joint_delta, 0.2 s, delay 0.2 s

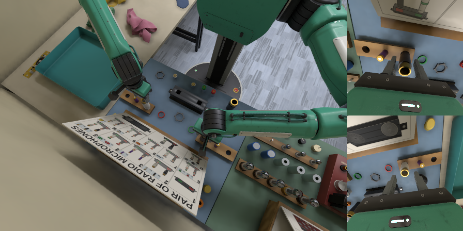R joints 108 35 -114 99 -78 75 -120, 598 -163 135, 1 -1 -100, 0 -100 1, 50. L joints 93 36 -104 100 90 -77 64, 588 156 65, 0 0 -100, 0 -100 0, 50. Torso joints 582. Base. Camera 766 138 745, -26 -21 -94, -53 84 -4

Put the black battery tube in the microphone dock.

L499501500501500501500460 B500500500
